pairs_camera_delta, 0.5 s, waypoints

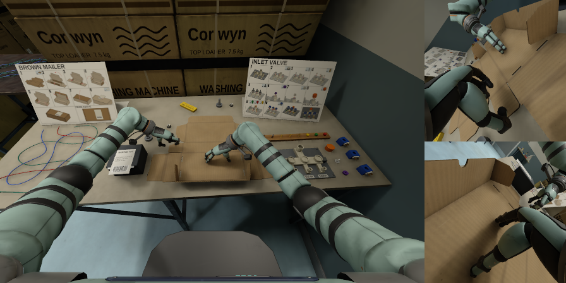R 27 85 691, -3 63 78, -100 0 -4, 81, tips 13 -10 103, 18 90 104, 4 90 105. L -192 20 717, 15 63 77, -99 11 10, 28, tips 13 -11 90, 13 -67 91, 5 -37 62. Base. Head 0 49. Camera 1480, 0 -64 -77

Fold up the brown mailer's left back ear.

R: position x=+1 y=+8 z=+9 rotation rx=-0.6 ry=+1.7 rz=-1.4 grip=-8 thumb thumb_x=+1 thumb_y=+2 thumb_z=+1 index index_x=+0 index_y=+1 index_z=+0 middle middle_x=-1 middle_y=-5 middle_z=+1 | L: position x=-1 y=+13 z=+18 rotation rx=+0.2 ry=-0.4 rz=+0.0 grip=+1 thumb thumb_x=+0 thumb_y=+0 thumb_z=+0 index index_x=+0 index_y=+0 index_z=+0 middle middle_x=+0 middle_y=+0 middle_z=+0 | base forward=+0 left=+0 turn_left=+0.0
